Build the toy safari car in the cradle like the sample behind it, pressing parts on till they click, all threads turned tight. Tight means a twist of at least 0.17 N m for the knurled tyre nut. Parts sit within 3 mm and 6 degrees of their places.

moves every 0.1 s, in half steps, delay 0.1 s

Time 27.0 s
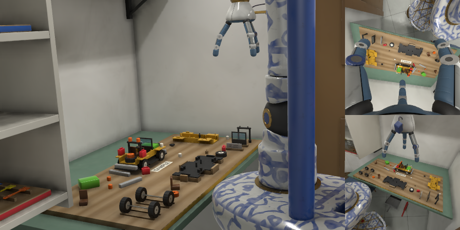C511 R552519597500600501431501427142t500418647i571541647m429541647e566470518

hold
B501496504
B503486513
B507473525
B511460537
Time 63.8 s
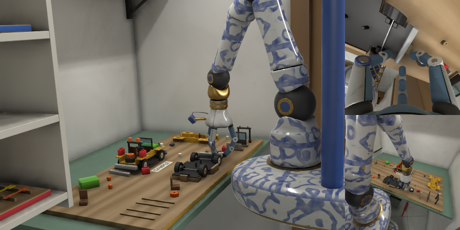C511 R532602609497600502547500588042t500464647i522513647m478512646e564474570

R500474500t500504499
Rt500506499
Rt500507499
Rt500506499
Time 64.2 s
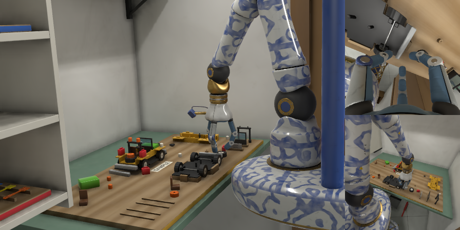C511 R533598609497600502547500588039t500468647i522513647m478512646e567473567

Rt500506500
Rt500504500
hold
Rt500518500i485492500m514492501
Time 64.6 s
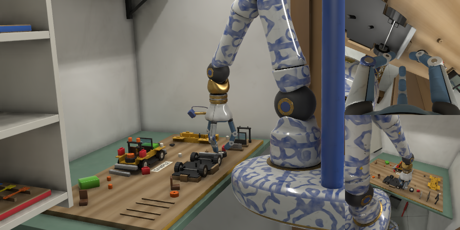C511 R532598609497600502547500588035t500474647i522513647m478512646e567473567

hold
Rm513493499
Ri494496499m507496499
hold
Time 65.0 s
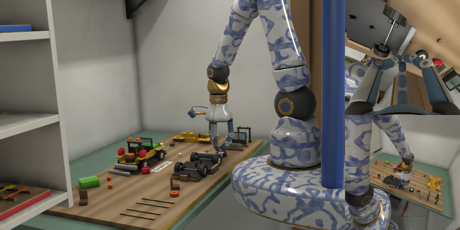C511 R533598609497600502547500588004t500491647i509505647m491505647e567473567

hold
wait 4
R493502502
R485504505499500499500
R475508507497500497500
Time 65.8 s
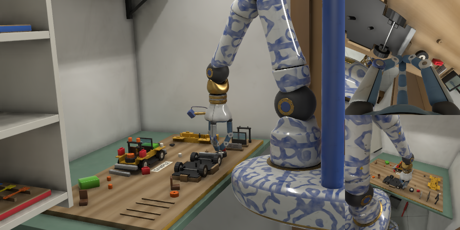C511 R532598609497600502547500588002t500491647i508504647m492504647e567473567

R471510508
R475512507499500499500e481510523
R483514506
R492518503
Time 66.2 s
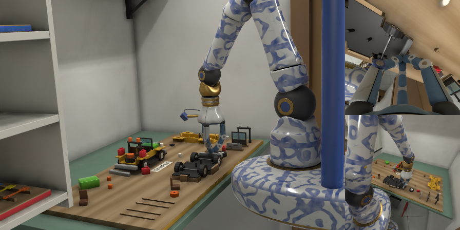C511 R526600610499600500547500588002t500491647i508504647m492504647e562475571

R497520500t500501499
R499526501t500502499m501501500
R499530501t500503498
R497532500t500505498i501501502m502503502
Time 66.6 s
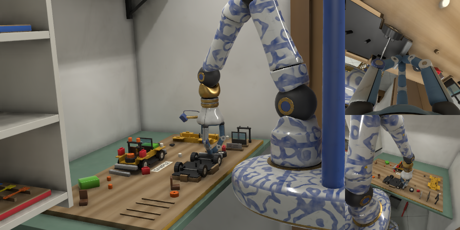C511 R526601611498600501547500588001t500491647i507503646m492503645e561475573

Rt500506498i501502503m502504503
R497530500499500499500t500507498i501502504m503505504
hold
hold
R499526499t500502498i501501500m500502500
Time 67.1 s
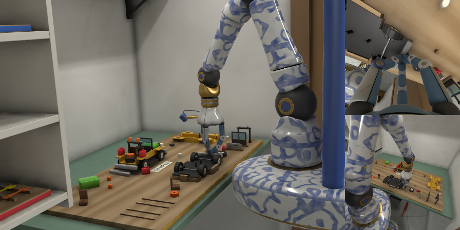C511 R526601611498600500547501588000t500491648i506503647m493503647e561475573

R499518499t500503497i502502500m500503500
R497502500t500504496i502503499m500505499
R497486500t500505496i502503500
R500478500t500504498i501502501m501503501
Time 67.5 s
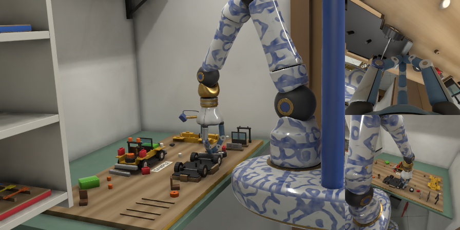C511 R525601611499600500547501588002t500493645i508505646m493506646e561476572

R503478500t500500502i499499501m500499501
R501488501t500498502i499498500m500497500
Rt500498502
hold
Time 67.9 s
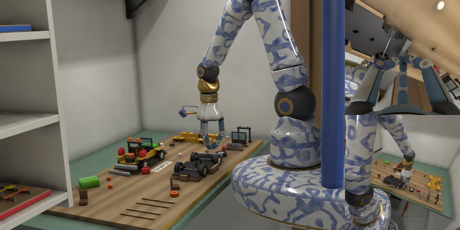C511 R526597611499600500547501588002t500493646i508506647m492506647e563474570

Ri499499500m501498500
Ri499499500
hold
R500498500t500497500i502501500m498501500
R500486500t500492500i506504500m493504500
R499472499t500486500i511506500m488506500
R491446498500502500500t500483500i515508500m485508500
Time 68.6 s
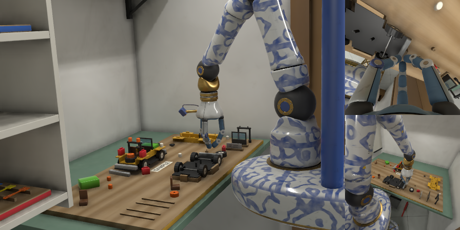C511 R526595611499600500547501588009t500487647i511507647m489506647e564474569

R479428494500504500500t500482500i517509500m484509500
R448436485500510503500t500482500i517510500m483510500
R417460478500516503500t500482500i517510500m483510500
R398484475500520503500t500482500i517510500m483510500
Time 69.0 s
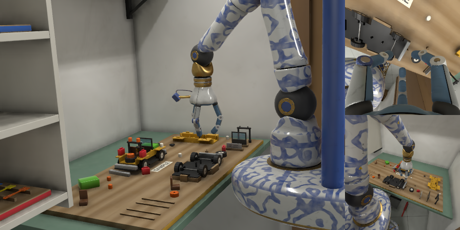C511 R518582609497600501551501586052t500465647i529517647m471517647e568472564

R393498472502520504500t500482500i517510500m483510500
R391504471502520504500t500482500i517510500m483510500
R391506471502520504500t500482499i516510499m483510499
R391506471500520506500t500482499i516509499m484510499
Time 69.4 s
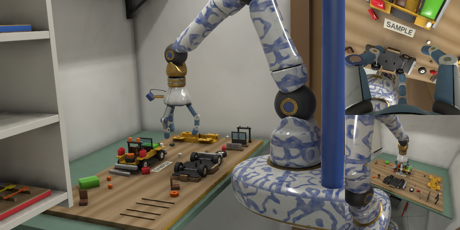C511 R496582602496600502563501577098t500443647i549528647m451528647e559474566

R391506471502520507500t500482499i516509499m484509499
R390506469502520507500t500484500i515508500m486508500
R391506471502520507500
R391506471502520507500
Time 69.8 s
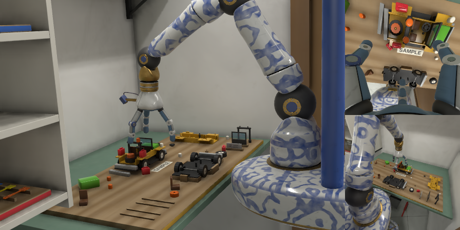C511 R473583596493600503574503567142t500420646i569540647m431540647e545480567

R393506472502520507500
R395516472500520506500
R403530476500518506500
R431554483500512506500
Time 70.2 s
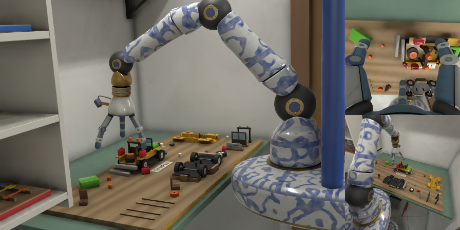C511 R451585589491599505583505556142t500418646i571541647m429541647e530489566

R461570492500506506500
R486562498
R496542502
R500520500
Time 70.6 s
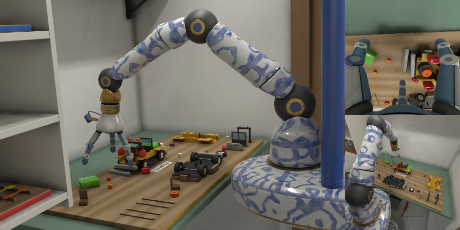C511 R443597588489599505585507552142t500418646i571541647m429541647e521498565

hold
hold
hold
hold
R499510501
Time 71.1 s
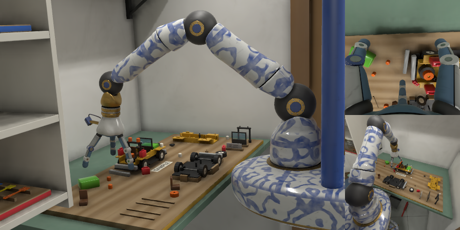C511 R443599588488599505585507552142t500418647i571541647m429541647e520499565

R499520501
R499530501503500500500
R497530503
R493522505
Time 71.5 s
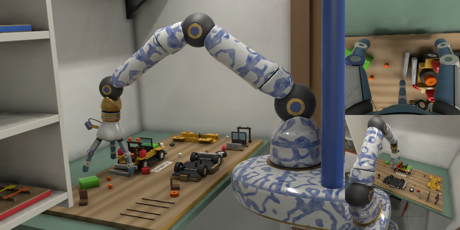C511 R443604588488599506585507552142t500418647i571541647m429541647e519501565

R489508509
R484502515
R478500518
R477500519
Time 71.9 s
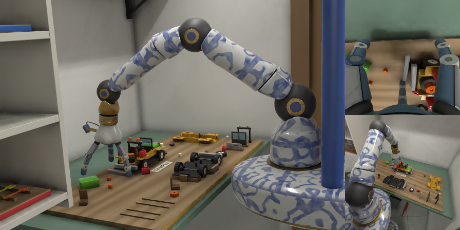C511 R440605590488599506585507552142t500418647i571541647m429541647e516504566

R480498519e489520517
R480498519
R484498515
R490486507
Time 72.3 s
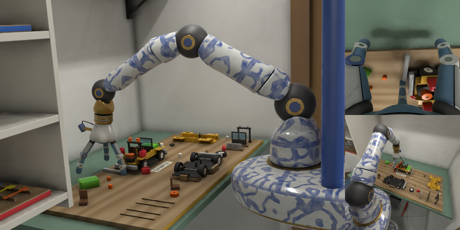C511 R435605594488599506585507552142t500418647i571541647m429541647e514508569

R501472501
R506468497
R506474497
R503484497
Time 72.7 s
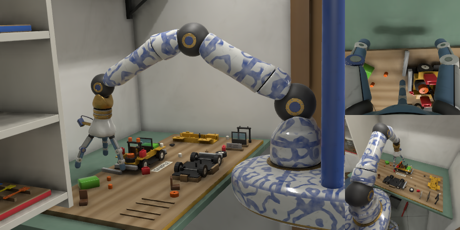C511 R435600594488599506585507552142t500418647i571541647m429541647e515507569

hold
R500498500
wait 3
Rt500509501i493496501m508496501
Rt500524505i479488505m523487505
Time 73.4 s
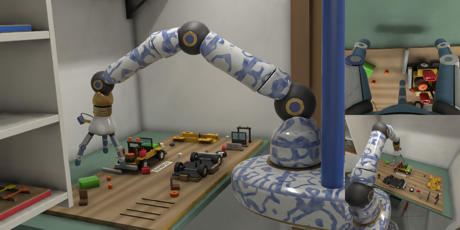C511 R436599594488599506585507552142t500418647i571541647m429541647e515506569

Rt500533506i468482506m532482506
Rt500531503i468482503m532482502
Rt500523499i468482498m531482497
Rt500515497i470483494m529483494
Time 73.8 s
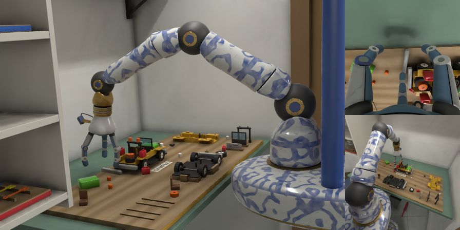C511 R436599594488599506585507552084t500450652i543525653m458525652e515506569

Rt500513495i477487495m521487495
hold
hold
hold
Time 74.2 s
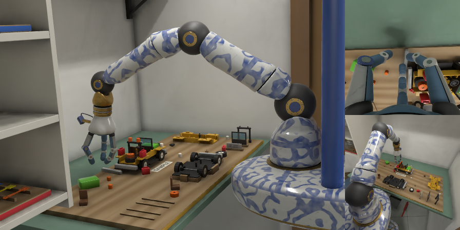C511 R436599594488599506585507552027t500468647i514508647m486508647e515506569

R500488500
R500474500500498500500
R500464500501482499500
R500464500503464497500
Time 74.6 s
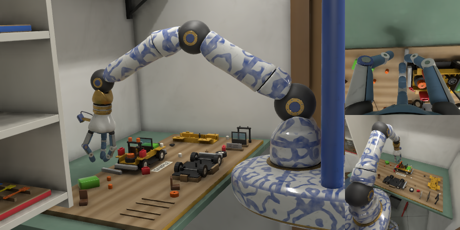C511 R436597594488599506585507553023t500470647i512507647m488507646e516505569

R500478500505448494500
R500494500505438494500
R500502500505434494500
R501504501505434494500
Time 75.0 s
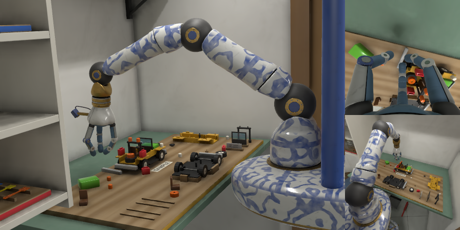C511 R435592594489599506562502578023t500470647i512507647m488507646e517504571

R503504500505434494500
R500504500504432493500
R500504500503432494500
R500502500504432496500
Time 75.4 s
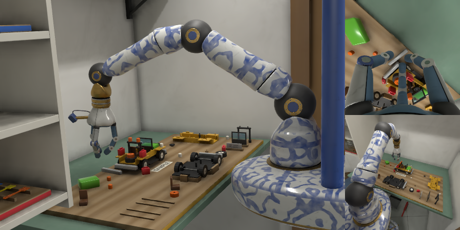C511 R436593594491599505518497598023t500470647i512507647m488507646e517506574

R501502501504434496500
R500504500504434496500
R500504500503432494500e499512521
R500504500503432494500
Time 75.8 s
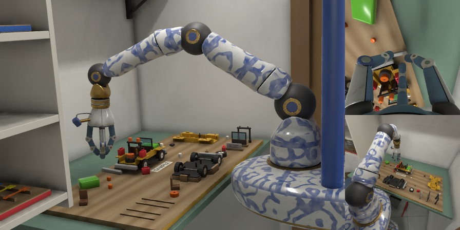C511 R436593594492600504470494595023t500470647i512507647m488507646e517507577

R499502501503434494500
R500504500503432497500
R500504500501432496500
R501502501501434496500
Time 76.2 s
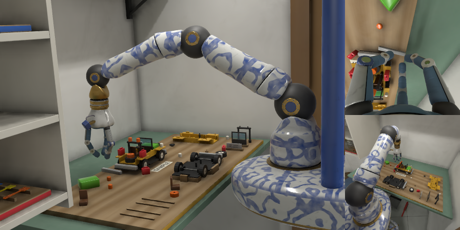C511 R436594594494600503428493569023t500470647i512507647m488507646e517509580

R500504500501434496500
R500504500503432497500
R501504499501432496500
R500502500501432496500
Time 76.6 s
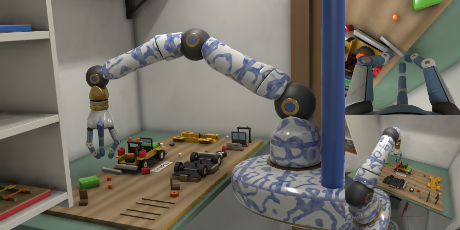C511 R436595594495600502404495527023t500470647i512507647m488507646e517511583

R500502500500432497500
R500504500500432497500
R500504500500432497500
R500504500500434497500e499516516
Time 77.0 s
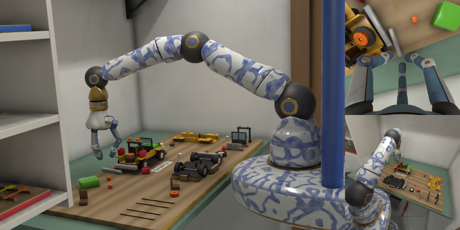C511 R436596594497600501403497477023t500470647i512507647m488507646e516514585

R500504500500432497500
R500504500500434497500
R500510500500440497500
R501520501499450499500
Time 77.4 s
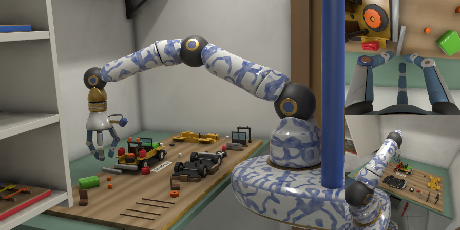C511 R436596594499600500425499434023t500470647i512507647m488507646e516517588

R500526500500470500500
R500526500500488500500
R501518499
hold
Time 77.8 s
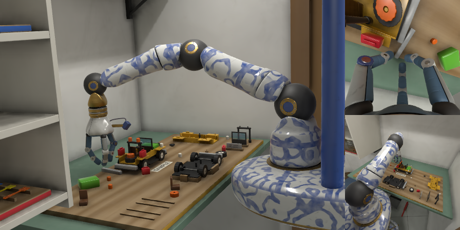C511 R436601594499600500443500418023t500470647i512507647m488507646e515520589

hold
hold
hold
R497510500
R496522502
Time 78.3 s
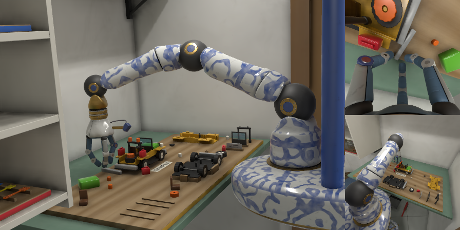C511 R436602594499600500443499418023t500470647i512507647m488507646e515520589

R496528502
R499526501
R500516500
hold
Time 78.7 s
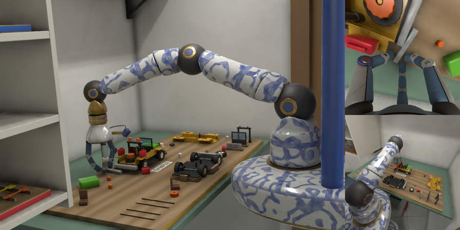C511 R435607594500600500443499418023t500470647i512507647m488507646e514523589

Ri501500500
hold
Rt500503500i498499500m502499500
Rt500505500i496498500m504498500
hold
Rt500505500i495497500m504498500
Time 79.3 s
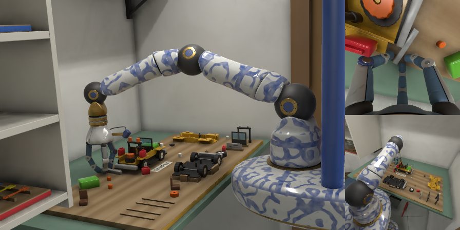C511 R435608594499600500443499418020t500472647i511506647m489506646e514523589

R500502503t500505500i495497500m504498500
Rt500505500i494497499m504498500
Rt500505500i494497499m504498500
Rt500502499i495497497m502498498
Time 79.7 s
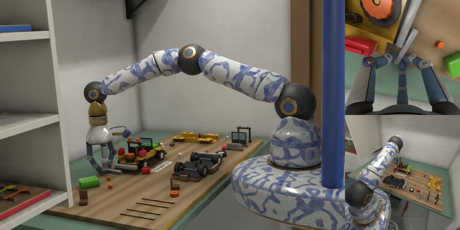C511 R435607594499600499443499418011t500478647i509505648m493504647e514523589

Rt500506497i491495494m507496495
Rt500509496i486492491m512493492
Rt500511495i485492490m513492491
R499494499
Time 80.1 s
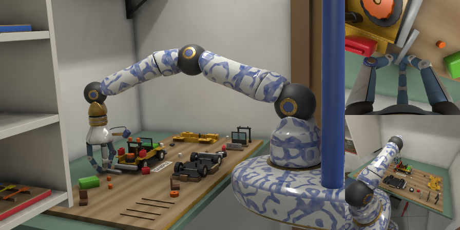C511 R435608594499600500443499418007t500479646i506503646m494504646e514523589

R496484496i486492491m513492492
R497460494
R503438494
R524426489500498500500
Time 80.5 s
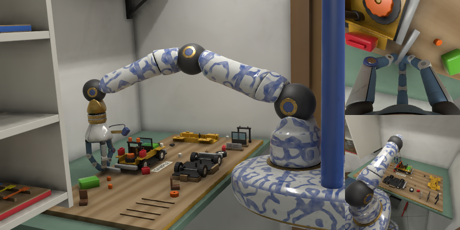C511 R435604594499600500443499418006t500480646i506503646m495503646e514522589

R549430480500496500500
R574454470500496500500e563420511
R590482461499494499500e568424511
R597496459499494499500e570428504
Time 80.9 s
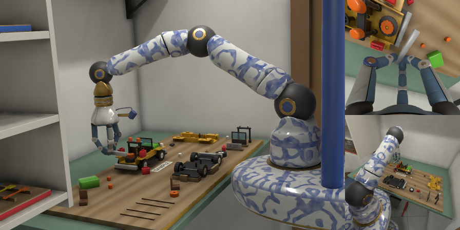C511 R444591590499600500444499417006t500480646i506503646m495503646e523507589

R599498458499494499500
R599498458499494499500
R600498456497494497500
R599498458499494499500
